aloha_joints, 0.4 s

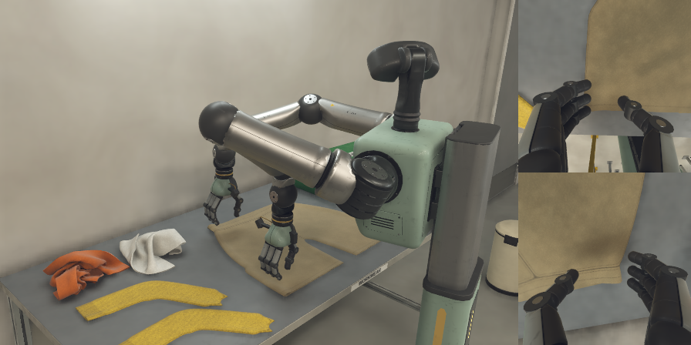R joints 101 3 -123 56 -68 27 81, 659 -73 70, 0 0 -100, 43 90 0, 74, tips 0 -49 145, 23 42 146, 0 42 146, -23 42 146. L joints 116 22 -126 138 -55 -2 -88, 336 113 56, 1 -1 -100, -27 -96 1, 39, tips 0 29 145, 23 -28 146, 0 -28 146, -23 -28 146. Torso joints 685. Base. Camera -264 1267 814, 48 -81 -34, -86 -51 2
[2.025, 0.385, -2.204, 2.409, -0.960, -0.037, -1.535, 0.31, 0.000, 0.029, 0.145, 0.023, -0.028, 0.146, 0.000, -0.028, 0.146, -0.023, -0.028, 0.146, 1.769, 0.045, -2.146, 0.977, -1.192, 0.472, 1.408, 0.59, 0.000, -0.049, 0.145, 0.023, 0.042, 0.146, 0.000, 0.042, 0.146, -0.023, 0.042, 0.146, 0.685, 0.000, 0.000, 0.000]

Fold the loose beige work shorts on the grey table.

[2.002, 0.379, -2.216, 2.402, -0.955, -0.061, -1.550, 0.32, 0.000, 0.030, 0.145, 0.023, -0.028, 0.146, 0.000, -0.028, 0.146, -0.023, -0.028, 0.146, 1.728, 0.026, -2.145, 0.934, -1.176, 0.460, 1.431, 0.46, 0.000, -0.040, 0.145, 0.023, 0.035, 0.146, 0.000, 0.035, 0.146, -0.023, 0.035, 0.146, 0.685, 0.000, 0.000, 0.000]
